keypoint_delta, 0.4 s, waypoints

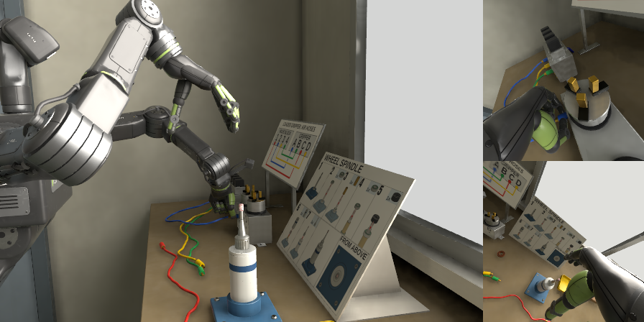R -79 50 786, 0 100 0, 98 0 20, 96, tips 15 -12 123, 21 106 124, 4 106 125, -13 107 122, -28 104 102. L -36 383 1266, 26 97 -2, 22 -8 -97, 1, tips 16 -35 105, 19 -57 108, 6 -45 63, -10 -43 56, -22 -42 51. Base. Camera 418, 0 15 99, 100 3 0

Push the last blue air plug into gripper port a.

R500500500501500500501500500 L500500500502499491498501510t499509501i499490500m500501502r500501501l501501501 B500500500
